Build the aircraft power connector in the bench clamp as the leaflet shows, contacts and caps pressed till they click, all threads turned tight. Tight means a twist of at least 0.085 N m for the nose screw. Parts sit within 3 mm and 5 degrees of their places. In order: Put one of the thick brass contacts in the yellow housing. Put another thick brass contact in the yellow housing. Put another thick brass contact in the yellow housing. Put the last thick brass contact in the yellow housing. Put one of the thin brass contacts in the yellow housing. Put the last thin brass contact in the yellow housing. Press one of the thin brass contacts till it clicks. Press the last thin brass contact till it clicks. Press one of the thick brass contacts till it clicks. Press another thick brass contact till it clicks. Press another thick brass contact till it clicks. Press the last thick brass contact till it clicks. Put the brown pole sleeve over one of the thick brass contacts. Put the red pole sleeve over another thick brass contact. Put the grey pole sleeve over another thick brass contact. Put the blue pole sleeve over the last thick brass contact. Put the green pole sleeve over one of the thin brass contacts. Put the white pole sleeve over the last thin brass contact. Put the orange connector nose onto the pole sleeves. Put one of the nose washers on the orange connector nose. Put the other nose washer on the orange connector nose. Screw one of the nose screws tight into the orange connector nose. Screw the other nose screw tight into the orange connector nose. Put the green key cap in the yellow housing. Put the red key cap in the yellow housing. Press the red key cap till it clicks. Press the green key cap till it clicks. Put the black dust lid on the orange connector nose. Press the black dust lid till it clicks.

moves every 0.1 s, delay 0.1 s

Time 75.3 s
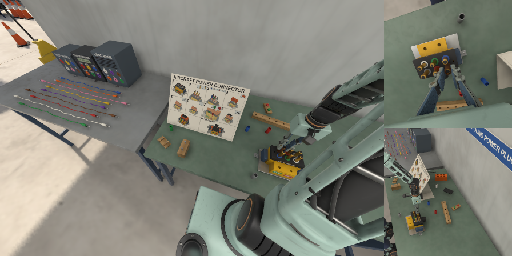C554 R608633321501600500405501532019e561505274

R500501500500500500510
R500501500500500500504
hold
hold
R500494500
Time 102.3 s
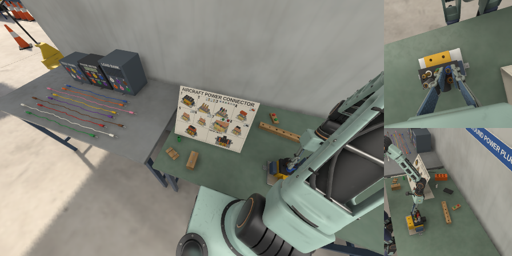C554 R618643302493596475405501532019e572513284

hold
hold
R500494500
R500485500
R495476502
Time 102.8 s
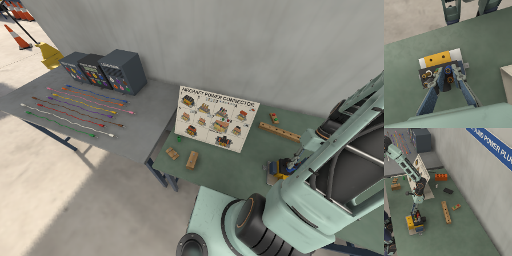C554 R618642302493596475405501532023e572513284

R486472506501500500500
R473479511
R460494515502500499500
R452505518502500499500
R450508518502501500500
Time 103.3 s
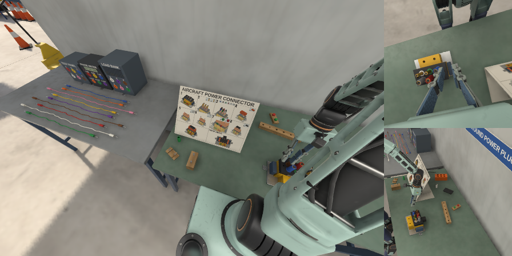C554 R604633307494597477405502531023e563507277

R451507519503501500500
R451507519503500500500
R450508519503500500500
R451508519503500500500
R451508519503500500500
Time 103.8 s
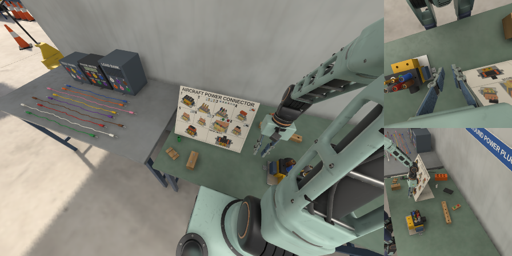C554 R577637317495598482405501532023e554505275

R451507519503500500500
R451508519503500499500
R451508519503500500500
R451508518503500500500
R451507519503500500500
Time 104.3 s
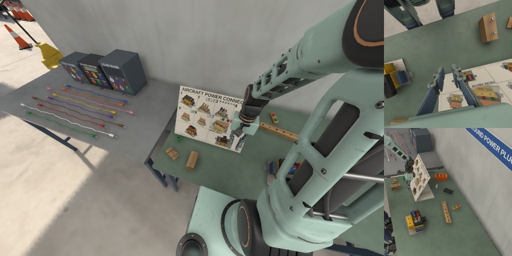C554 R550641327497599487405501532023e547505279

R450507519503500500500
R451508519503500500500
R451508519503500500500
R451508520503500500500
R451508520503500500500
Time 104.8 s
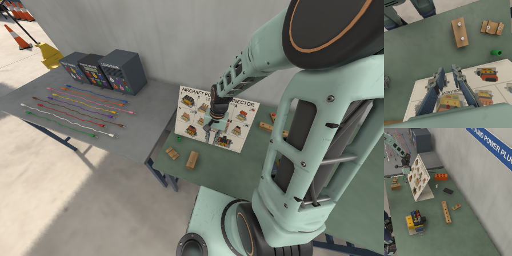C554 R523646337498600492405501532023e538508286

R451507519503500500500e474511514
R451507519503500500500
R451508519503500499500
R452508519503500499500
R454507518504500500500
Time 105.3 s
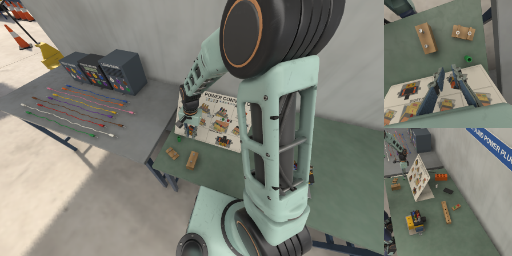C554 R496650347500600496405502532023e524515294

R462509515
R476512509502500500500
R489511505
R496505501501500501500
R500501500
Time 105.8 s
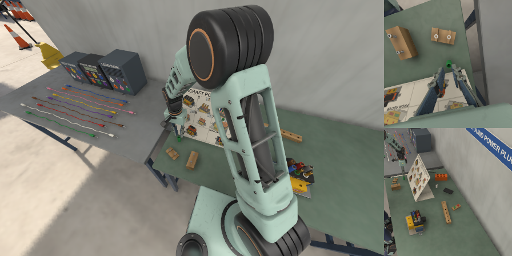C554 R481655352501600500405501532023e513523300

R501500500
hold
hold
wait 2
R498510499500500500509
R496519499
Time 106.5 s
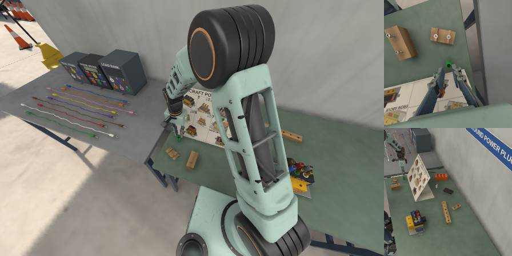C554 R481655353500600500405500532024e513522300

R497523499
R499521500
R500513500
hold
hold
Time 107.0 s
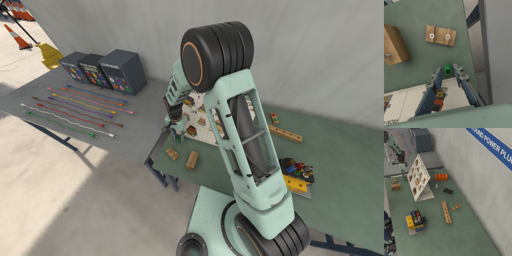C554 R480665352500600500405500532032e510528304

R500500500
R500500500500500500483
R500500500
hold
hold
hold
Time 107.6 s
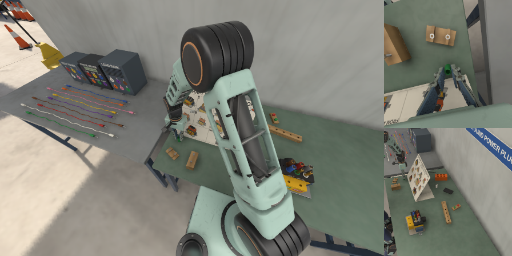C554 R480665352500600500405500532020e510528304

hold
R500500500500500500494
R500497500
R502493499
R511487495
R523483491
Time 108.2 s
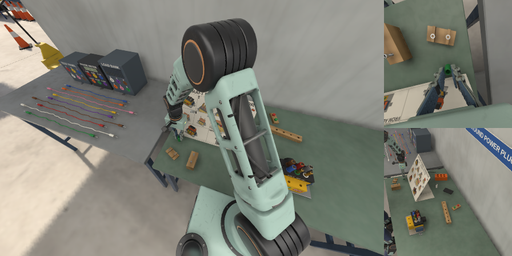C554 R481663352500600500405500532019e511527303

R536483487
R545486483
R550488481
R550488480
R549488480
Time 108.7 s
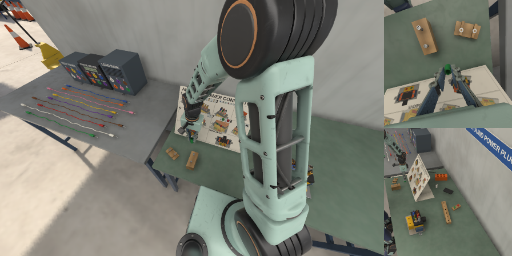C554 R503655344499600501405499532019e523516295

R549488481
R549488482
R549488481
R549488481
R549488481
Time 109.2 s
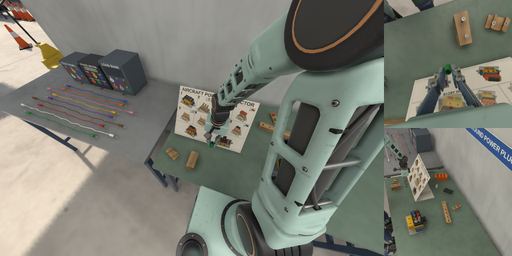C554 R530648334500600501405499532019e537507284

R549487481
R548488481
R548488482
R549488482
R549488481
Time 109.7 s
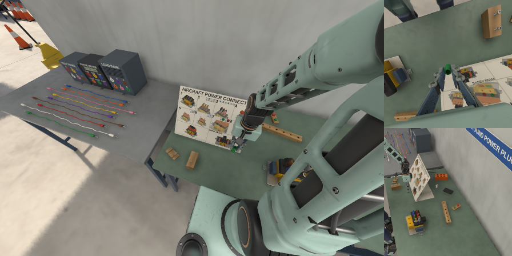C554 R556641324500600500405500532019e546503271

R549488481500500500500
R549488482
R549488483
R549488482
R549488482
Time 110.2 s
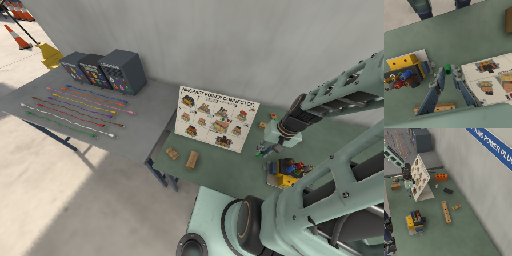C554 R583635314499600501405499532019e550501263

R550488482
R549489482
R548488482
R549488482
R547494483
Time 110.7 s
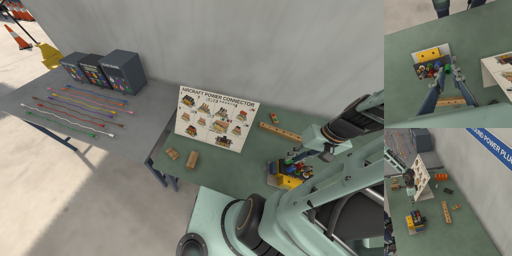C554 R610628304500600500405499532019e556502263

R543500485
R528510490
R513516495
R503512499
hold
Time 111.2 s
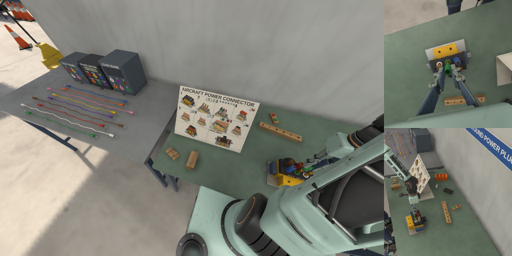C554 R626632298500600500405500532019e565505268

R499500500
hold
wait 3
R499504500
R499507500500500499500
R500507500
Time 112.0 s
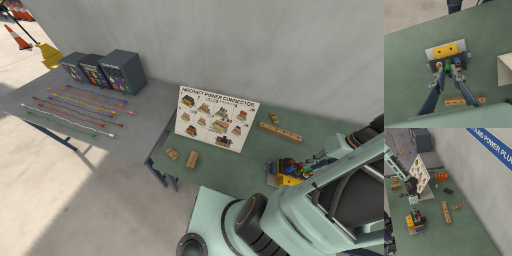C554 R626632298500600500405500532019e566505269

R500507500
R500510500
R500513500
R500514500
R500514500
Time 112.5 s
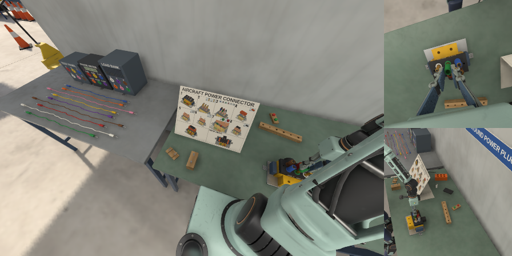C554 R626638298501600500405501532019e568506271

R500514500
R500512500
R500507500
hold
hold
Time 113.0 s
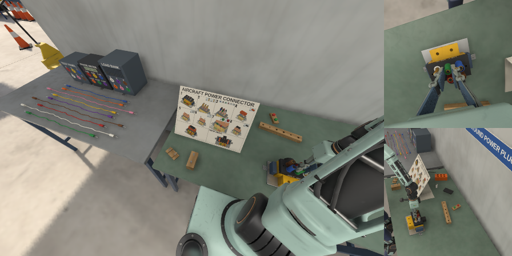C554 R626644298501600500405501532019e571508274

R500501500500500500510
R500501500500500500504
hold
hold
R499495501
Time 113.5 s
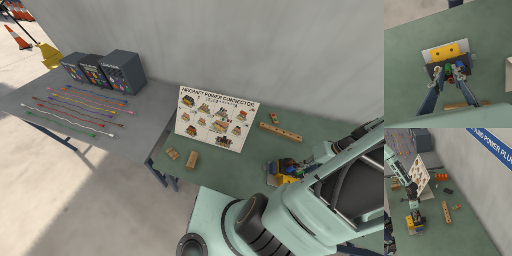C554 R626644298501600500405501532023e571509274

R500486501
R499476506500501499500
R498470514500503500500
R495475528500505500500
R493488542500508500500
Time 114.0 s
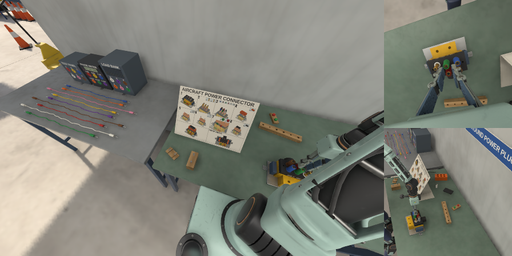C554 R625635301502600500406502534023e567506271

R490498551499510501500
R489502554500510501500
R488502554500510500500
R486501553500511500500
R485501552501511500500
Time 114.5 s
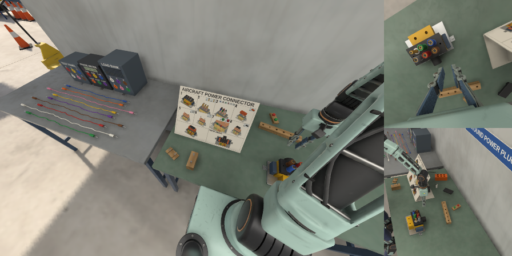C554 R620632327501600499413501550023e565510282

R484501552501510500500
R481501551501510500500
R479501550501511500500
R477501548501511500500
R474501548501511500500
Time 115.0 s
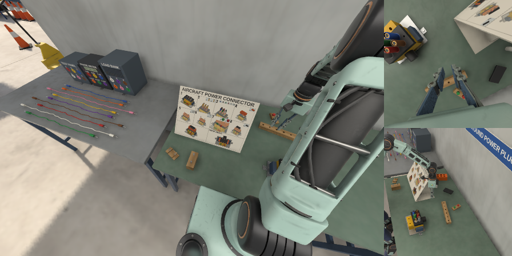C554 R610633355501600499425501566023e562517297

R471502546501511500500
R468501543501511500500
R465501540500510500500
R462501538500510500500
R458502536501510500500
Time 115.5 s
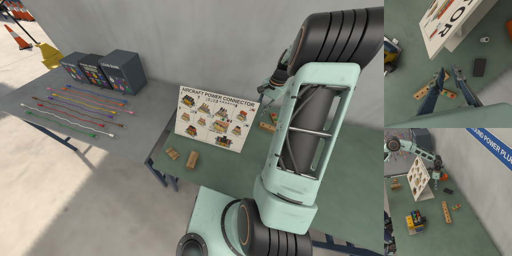C554 R593633379501600499440501580023e555526309

R457501533501510500500e477514516
R458503532501510500500
R460506531501510500500
R464514528501509500500
R471523523501507500500
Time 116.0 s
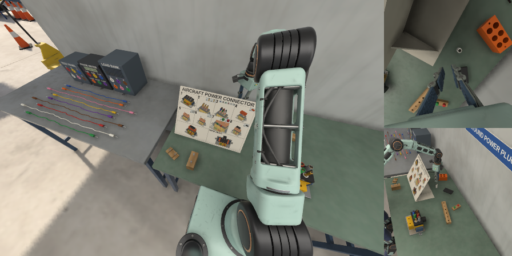C554 R570635397501600499456501590023e544535318

R479531516500505501500
R489534509
R495533504501501500500
R498528501
R499518500
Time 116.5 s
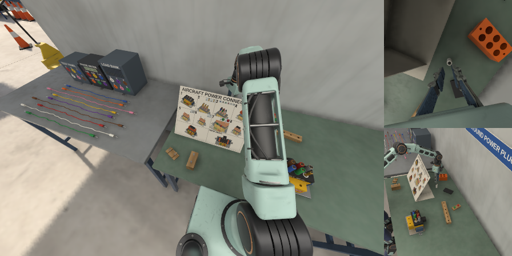C554 R560651404500600499464501593023e540546326

R501508500
hold
R500500500
hold
hold
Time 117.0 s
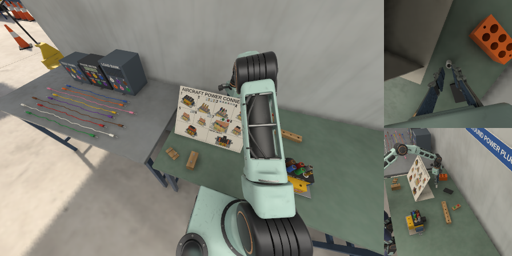C554 R560656404500600500464500593023e540548327

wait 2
R498508502500500500509
R496517503
R497523502
R499521500
R501513500
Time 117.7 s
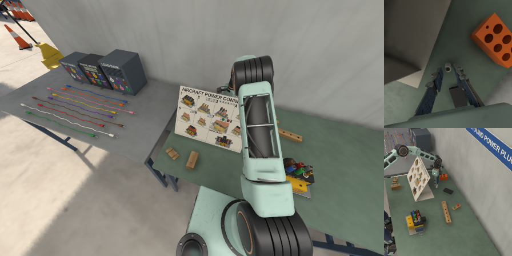C554 R559662405500600500464500593032e540552329

hold
hold
hold
R500500500500500501483
hold
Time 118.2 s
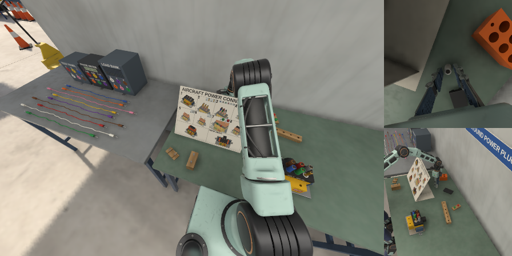C554 R559665405500600500464500593032e540554330

R500500500
hold
hold
R500500500500500500494
R500498500
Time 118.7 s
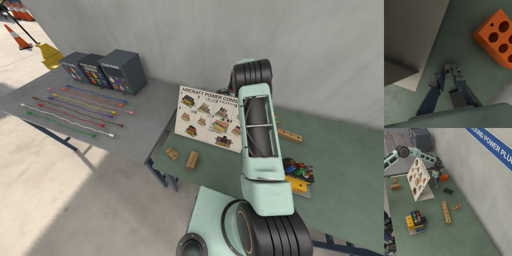C554 R559665405499600500464500593019e541554330

R500495500
R500486500
R500472500
R501459499
R503450498
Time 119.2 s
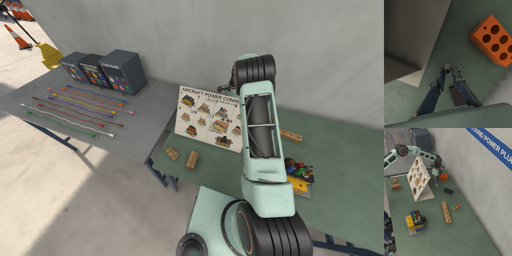C554 R559656405499600500464500593019e540550328

R510451493499498500500
R520455486499496500500
R530467478500493500500
R538479472500491500500
R542490469499491500500
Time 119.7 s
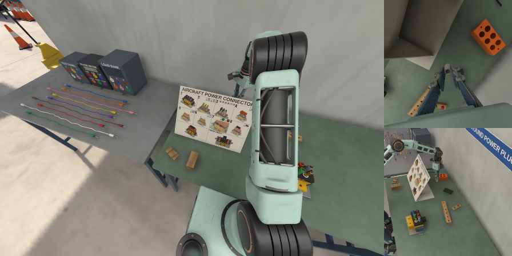C554 R569634398500600501456499590019e544536319

R544495468499491500500
R543496466500490500500
R541496465500490500500
R540496463499490500500
R539497462499490499500e513487483
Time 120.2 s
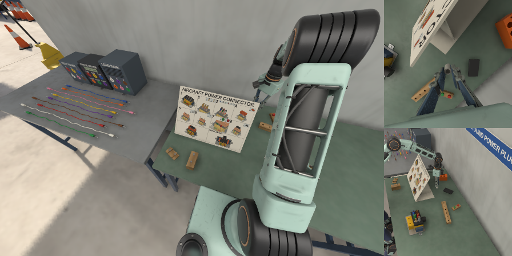C554 R593631380499600500441499581019e554526310

R538497460500490499500e512487482
R535496460500490500500
R534496458500490500500
R532496456500490500500
R529496453499490500500
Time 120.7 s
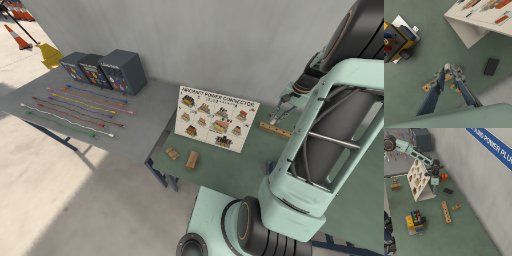C554 R612629358500600501426499568019e562518299

R526496453499490500500
R522497452499490499500
R518497449500490500500
R516496448500490500500
R514496447500490500500
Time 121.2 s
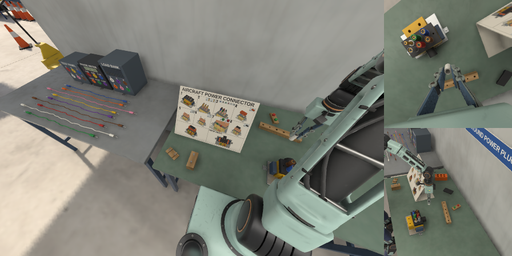C554 R625627331500600501415499553019e567512285

R513497447499490500500
R512497448499491500500
R512499450499491500500
R511504451499491500500
R509511463500493500500
